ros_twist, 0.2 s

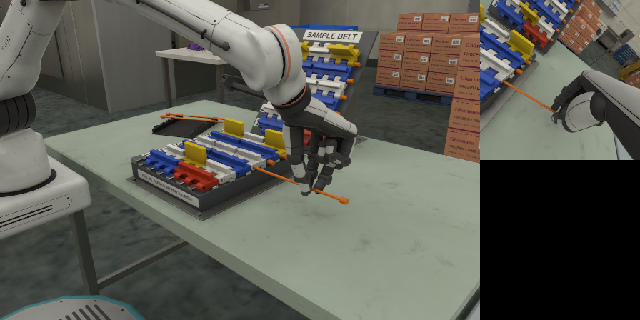R 428 -570 58, 0 -1 -100, 100 -3 0, 0, tips 21 56 177, 34 77 178, 9 78 177, -14 60 80, -31 59 72. Base. Camera -164 -1003 402, 64 68 -37, 72 -69 -3

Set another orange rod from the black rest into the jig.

twist: {linear: {x: -0.003, y: 0.022, z: 0.000}, angular: {x: 0.00, y: 0.00, z: 0.00}}
gripper: {position: 0.000}
thumb: {thumb_x: 0.000, thumb_y: 0.000, thumb_z: 0.000}
index: {index_x: 0.000, index_y: 0.000, index_z: 0.000}
middle: {middle_x: 0.000, middle_y: 0.000, middle_z: 0.000}
ring: {ring_x: 0.000, ring_y: 0.000, ring_z: 0.000}
little: {little_x: 0.000, little_y: 0.000, little_z: 0.000}
cmd_vel: {linear: {x: 0.000, y: 0.000}, angular: {z: 0.00}}
